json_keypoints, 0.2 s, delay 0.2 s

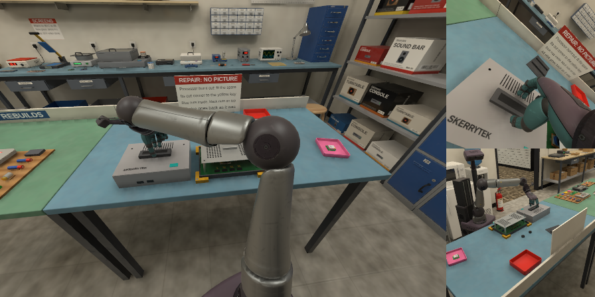R 589 152 954, 0 1 -100, 96 -28 0, 48, tips 15 15 124, 23 78 126, 6 78 126, -10 41 60, -22 40 55. Base. Head -24 37. Camera 22 119 1341, 73 -32 -60, -41 -91 0
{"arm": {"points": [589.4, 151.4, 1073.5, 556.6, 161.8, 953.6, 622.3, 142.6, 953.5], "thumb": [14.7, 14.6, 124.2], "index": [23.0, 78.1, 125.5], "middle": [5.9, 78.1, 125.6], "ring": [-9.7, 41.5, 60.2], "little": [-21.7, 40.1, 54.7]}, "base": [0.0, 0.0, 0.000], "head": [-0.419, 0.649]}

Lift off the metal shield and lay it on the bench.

{"arm": {"points": [558.6, 54.1, 1099.1, 536.4, 61.4, 979.1, 580.7, 48.5, 979.0], "thumb": [15.2, 23.6, 124.2], "index": [23.8, 66.8, 125.6], "middle": [6.5, 67.3, 125.7], "ring": [-9.8, 40.7, 65.7], "little": [-20.7, 39.3, 59.4]}, "base": [0.1, -0.1, 0.000]}
